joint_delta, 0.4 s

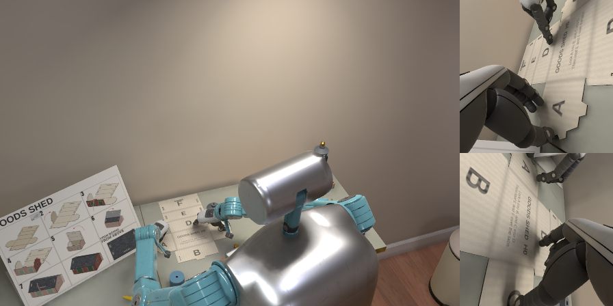R joints 46 19 -65 79 17 -53 12, 551 -83 888, 26 -27 -92, 73 69 0, 73, tips 15 -13 122, 15 106 124, 6 44 75. L joints 38 17 -38 70 43 -45 -36, 586 118 897, 30 6 -95, -57 81 -13, 35, tips 13 -21 125, 21 -71 126, 4 -71 125. Torso joints 422. Base. Camera -534 577 2300, 64 -44 -64, -55 -83 2

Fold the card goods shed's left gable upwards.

R497501500496498503503499t508501500i500499501m500500500 L510504504567472442554496t505496499i500500500m500500500 B500500500
